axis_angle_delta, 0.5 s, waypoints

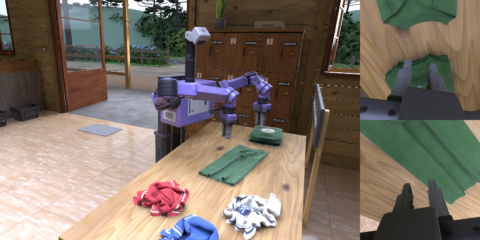R 405 -95 961, 0 0 -100, 88 -48 0, 28. L 414 253 961, 0 0 -100, -99 16 0, 28. Base. Camera 1088 -1158 1414, -66 69 -29, 72 70 2

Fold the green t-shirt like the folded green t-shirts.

right position: -2.8 11.2 -4.3; rotation: 0.00 -0.01 -1.00 22.5
left position: 3.6 -2.9 -4.2; rotation: 0.00 -0.01 -1.00 31.1
base: 0.0 0.0 0.0
